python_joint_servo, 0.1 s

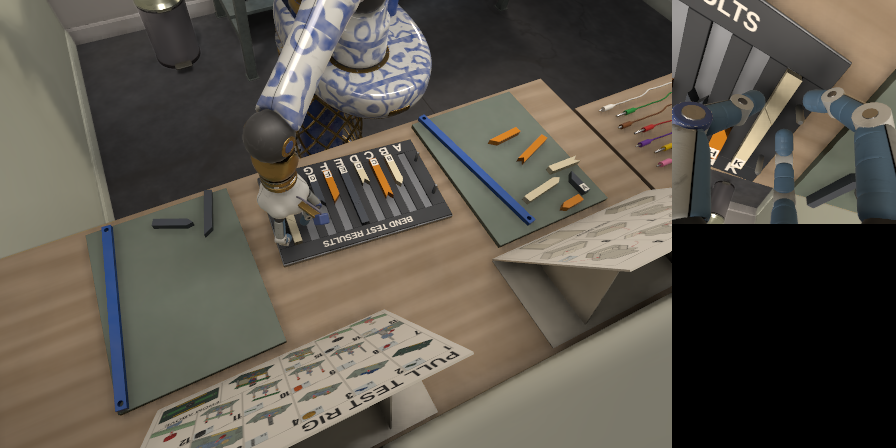R joints 26 42 -24 89 22 55 37, 445 -339 51, 2 5 -100, -9 -99 -5, 38, tips 0 -27 146, 24 14 147, -23 13 146. Torso joints 557. Base. Camera 839 -447 751, -44 23 -87, 43 90 3
arm.servo_j([0.458, 0.729, -0.420, 1.553, 0.392, 0.966, 0.644])
arm.gripper.move(0.038)
arm.move_thumb(0.000, -0.027, 0.146)
arm.move_index(0.024, 0.014, 0.147)
arm.move_middle(-0.023, 0.013, 0.146)
torso.move(0.557)
base.move(0.000, 0.000, 0.000)

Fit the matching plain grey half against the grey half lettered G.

arm.servo_j([0.491, 0.708, -0.416, 1.513, 0.363, 1.024, 0.573])
arm.move_middle(-0.023, 0.014, 0.147)
